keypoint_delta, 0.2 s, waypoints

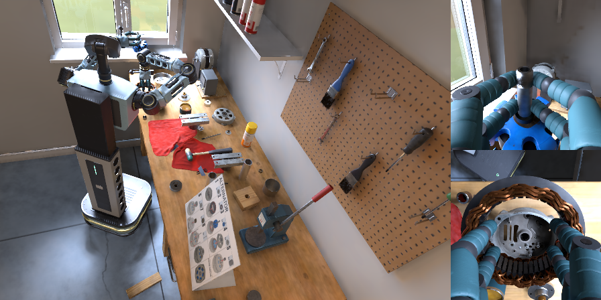R -309 1129 1513, 0 100 0, -36 0 93, 59, tips 18 -40 137, 19 35 138, -19 34 139, -19 -40 138. L -387 913 1723, 76 1 65, 65 0 -76, 8, tips 18 11 130, 19 -13 131, -19 -14 131, -19 12 130. Base. Camera 1281, 14 72 68, 98 -19 0

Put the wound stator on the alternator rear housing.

R500512498518501452480500550t513446474i500569464m500569464r500437464 L499514498495497506506497494t500478488i500535477m500536477r500467478
